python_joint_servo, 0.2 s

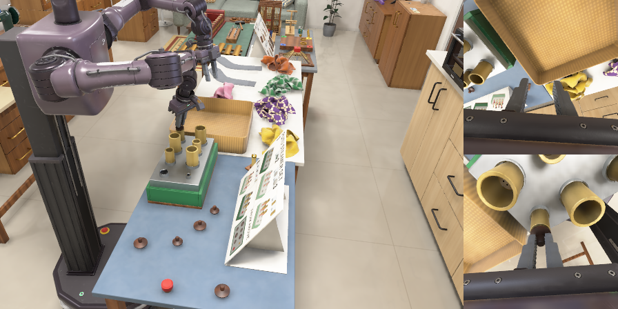R joints 97 2 -106 93 -64 17 42, 364 109 195, -20 16 -97, -62 -78 0, 12. L joints 122 70 -116 111 -75 11 90, 483 308 306, 20 -17 -96, 66 76 0, 36. Torso joints 799. Base. Camera 537 -1143 937, 2 81 -58, 100 -1 3
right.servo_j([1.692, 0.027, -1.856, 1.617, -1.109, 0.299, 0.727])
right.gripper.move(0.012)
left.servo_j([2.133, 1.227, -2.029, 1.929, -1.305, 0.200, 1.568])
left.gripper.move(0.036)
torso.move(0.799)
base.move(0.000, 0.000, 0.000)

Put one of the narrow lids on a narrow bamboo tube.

right.servo_j([1.684, 0.027, -1.862, 1.615, -1.104, 0.291, 0.723])
right.gripper.move(0.008)
